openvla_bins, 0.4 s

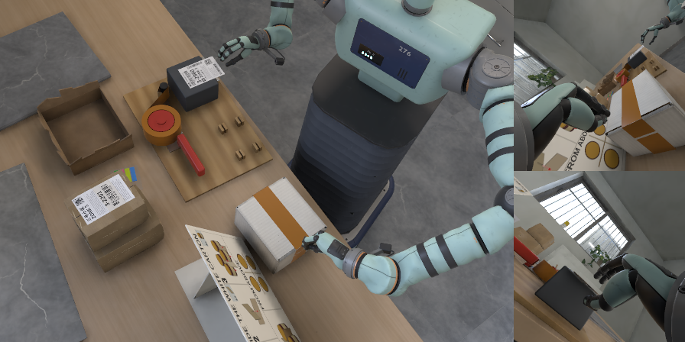R -92 -328 1534, -78 61 13, -32 -22 -92, 35, tips 12 15 104, 18 62 106, 3 63 105. L 124 171 1194, -46 18 87, 69 68 23, 0, tips 10 -37 102, 19 -40 105, 3 -42 106. Base. Camera 1282, 8 -47 -88

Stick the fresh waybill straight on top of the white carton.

125 129 127 128 128 128 111 128 128 128 128 128 128 128 128 128 128 128 128 128 128 128 0 128 128 128 128 128 128 128 128 128 128 128 128
